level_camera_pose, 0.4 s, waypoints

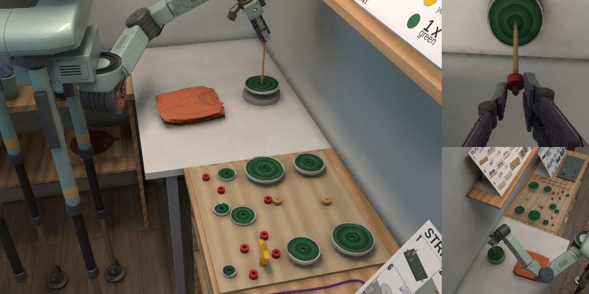R 154 671 1559, 45 88 13, -27 0 96, 19. Base. Camera 1728, 0 60 80, 100 0 0
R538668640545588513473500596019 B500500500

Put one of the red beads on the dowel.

R538696640545588512473500596010
